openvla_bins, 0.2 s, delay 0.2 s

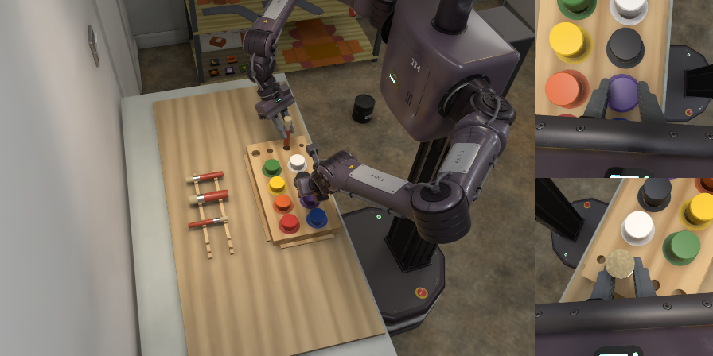R 60 -139 1505, 39 83 40, -72 54 -43, 21. L 122 33 1398, -12 16 98, 97 -18 15, 34. Base. Camera 1204, 0 -62 -78

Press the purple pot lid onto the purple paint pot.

128 128 128 128 128 128 0 128 129 130 128 128 128 71 128 128 128
